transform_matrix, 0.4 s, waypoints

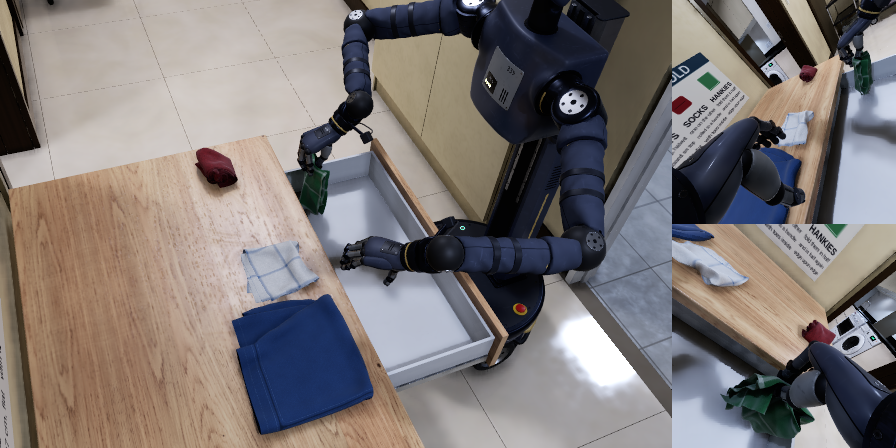R 575 -116 828, 14 0 -99, 99 0 14, 0, tips 15 37 126, 22 51 126, 5 51 126, -13 48 122, -27 49 109. L 614 318 933, 17 -20 -97, -62 74 -26, 80, tips 15 1 124, 21 -94 125, 4 -94 126, -12 -95 121, -27 -94 107. Base. Camera 1085 1075 2046, -30 -60 -74, -92 38 6
right matrix: -0.001 0.990 0.143 0.575 1.000 0.001 0.000 -0.116 -0.001 0.143 -0.990 0.828; gripper: 0.000; thumb: 0.015 0.037 0.126; index: 0.022 0.051 0.126; middle: 0.005 0.051 0.126; ring: -0.013 0.048 0.122; little: -0.027 0.049 0.109
left matrix: -0.768 -0.619 0.167 0.614 -0.641 0.741 -0.200 0.318 0.000 -0.261 -0.965 0.933; gripper: 0.080; thumb: 0.015 0.001 0.124; index: 0.021 -0.094 0.125; middle: 0.004 -0.094 0.126; ring: -0.012 -0.095 0.121; little: -0.027 -0.094 0.107
base: 0.000 0.000 0.000

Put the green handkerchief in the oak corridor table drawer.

right matrix: -0.001 0.961 0.277 0.603 1.000 0.000 0.005 -0.042 0.005 0.277 -0.961 0.816; thumb: 0.020 0.075 0.108; index: 0.018 0.030 0.116; middle: 0.005 0.041 0.121; ring: -0.012 0.047 0.122; little: -0.028 0.049 0.109
left middle: 0.004 -0.094 0.125; ring: -0.012 -0.094 0.122; little: -0.028 -0.096 0.107
